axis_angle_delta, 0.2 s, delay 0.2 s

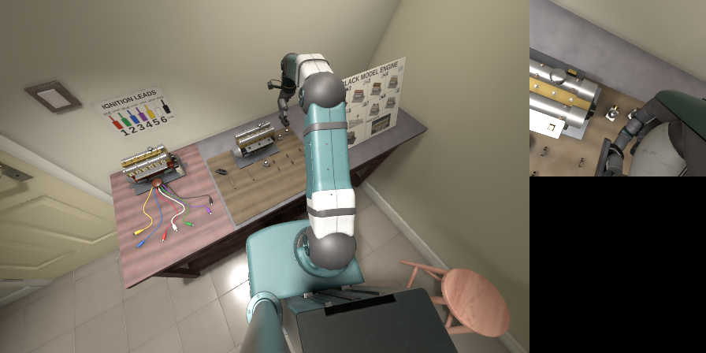R 649 -30 1099, -60 1 -80, 80 -2 -60, 0, tips 17 34 106, 19 56 108, 6 44 69. Base. Head -9 60. Camera 6 163 1709, 49 -8 -87, -16 -99 0

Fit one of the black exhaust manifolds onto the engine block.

position: 2.7 4.6 0.8; rotation: -0.01 -0.01 1.00 32.0; gripper: 0.0; thumb: 0.0 0.1 0.0; index: 0.0 -0.2 -0.1; middle: 0.0 0.0 0.0
base: 0.0 0.0 0.0
